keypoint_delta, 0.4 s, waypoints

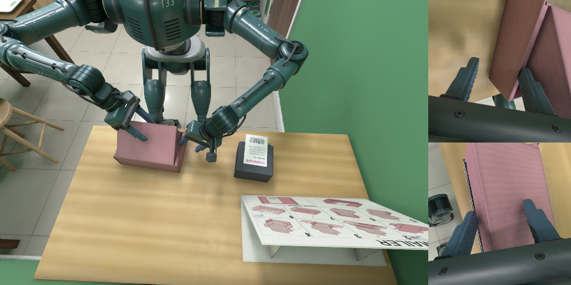R -215 542 341, 48 86 -15, -15 -8 -99, 61. L -78 609 317, -53 84 6, -83 -54 12, 54. Base. Camera 670, 1 88 48, 100 -1 0

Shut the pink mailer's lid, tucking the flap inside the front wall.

R504525515491508466494487478 L496515501512510498507500500 B500500500
